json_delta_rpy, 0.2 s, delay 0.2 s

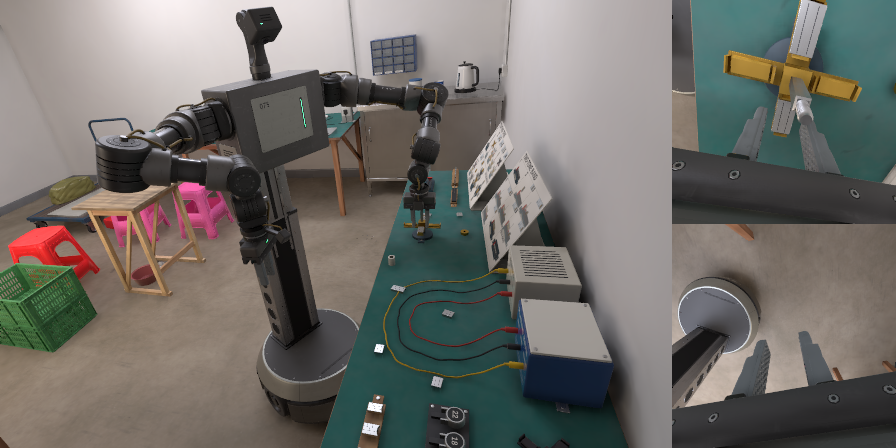R 414 -332 217, 0 0 -100, 56 -83 0, 33. L 418 320 75, 0 0 -100, 86 51 0, 37. Base. Camera 1200 -705 780, -69 55 -46, 67 73 -13

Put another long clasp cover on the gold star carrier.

{"left": {"position": {"x": 15.9, "y": -35.8, "z": 4.1}, "rotation": {"roll": 0.0, "pitch": 0.4, "yaw": -13.7}}}
